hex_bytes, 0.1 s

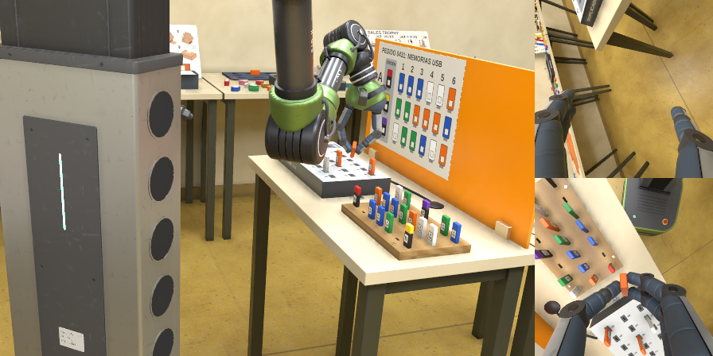R 215 345 1300, -14 98 -10, -98 -13 17, 5, tips 0 -10 145, 12 11 146, -12 11 146. L -221 398 1501, 27 69 67, -26 72 -64, 126, tips 0 75 145, 12 -74 147, -12 -74 147. Base. Camera 1263, 2 31 95, 100 -5 0

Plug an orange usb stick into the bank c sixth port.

7B68438156C46C595FFFF800800800800800800800800800800800800800800800000800800800800800800800800800800800800
